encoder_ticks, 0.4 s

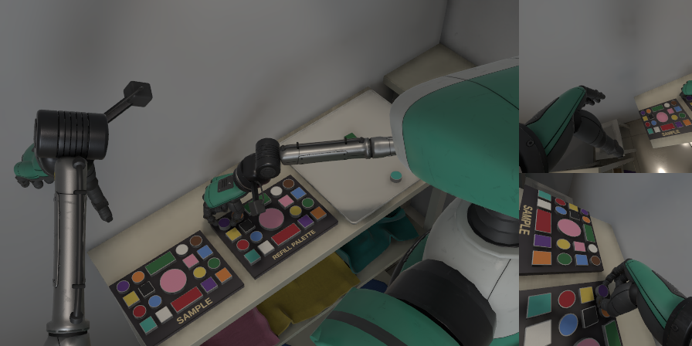R joints 47 21 -59 73 44 -48 3, 563 -23 28, 1 0 -100, 77 64 1, 11, tips 16 30 124, 15 67 125, 6 45 63, -10 43 56, -22 41 51. L joints 94 61 -56 107 74 -96 40, 499 262 470, 0 0 -100, -100 0 0, 96, tips 15 12 123, 21 -106 124, 4 -106 125, -13 -107 122, -28 -104 102. Torso joints 302. Base. Camera -58 442 1096, 47 -44 -77, -74 -67 -7
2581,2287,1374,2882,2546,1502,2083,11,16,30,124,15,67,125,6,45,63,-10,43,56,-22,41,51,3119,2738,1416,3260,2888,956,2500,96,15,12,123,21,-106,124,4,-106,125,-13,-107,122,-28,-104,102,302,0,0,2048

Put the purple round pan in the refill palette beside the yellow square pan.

2583,2289,1375,2888,2547,1496,2085,14,16,28,124,15,70,125,6,44,63,-10,44,56,-21,41,51,3119,2738,1416,3260,2888,956,2500,96,15,12,123,21,-106,124,4,-106,125,-13,-107,122,-28,-104,102,302,0,0,2048
